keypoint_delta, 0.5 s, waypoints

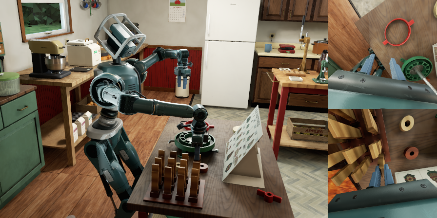R 162 650 1192, 2 100 -1, 19 1 98, 11. L 128 518 1894, 1 100 0, 59 -1 -81, 44. Base. Camera 799, 1 34 94, 100 -2 0

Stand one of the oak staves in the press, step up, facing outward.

R503443511502500512498499491 L500500500 B500500500
